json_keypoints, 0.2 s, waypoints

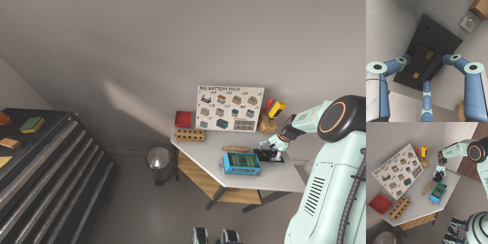R 464 -269 23, 0 1 -100, 100 -1 0, 65, tips 0 -41 147, 34 20 147, -36 21 147. Base. Camera 54 215 682, 69 5 -72, 7 -100 0
{"arm": {"points": [463.8, -269.8, 143.1, 421.6, -268.7, 22.9, 507.0, -269.7, 23.3], "thumb": [0.0, -41.0, 146.8], "index": [34.2, 20.4, 147.1], "middle": [-35.7, 20.8, 146.7]}, "base": [0.0, 0.0, 0.000]}

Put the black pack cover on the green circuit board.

{"arm": {"points": [464.2, -268.4, 142.4, 432.8, -269.1, 22.4, 495.8, -269.3, 22.5], "thumb": [0.0, -28.6, 144.2], "index": [24.3, 11.0, 144.3], "middle": [-26.6, 11.7, 144.6]}, "base": [0.4, 0.6, 0.000]}
